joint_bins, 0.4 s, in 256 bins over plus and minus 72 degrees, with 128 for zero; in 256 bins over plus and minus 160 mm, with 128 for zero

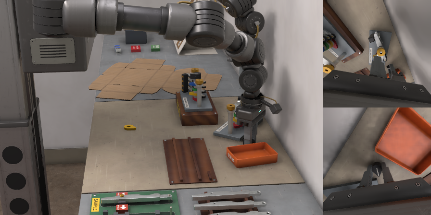R joints 86 1 -127 58 -56 15 8, 610 -114 15, 0 0 -100, -58 -82 0, 26. L joints 101 -3 -131 61 -53 35 28, 616 55 141, -8 -9 -99, 74 -68 0, 0. Torso joints 775. Base. Camera 264 -1599 730, 5 93 -37, 100 -6 -2

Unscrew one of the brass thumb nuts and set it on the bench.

127 128 131 126 126 127 126 0 124 124 133 120 117 118 111 0 127 128 128 128
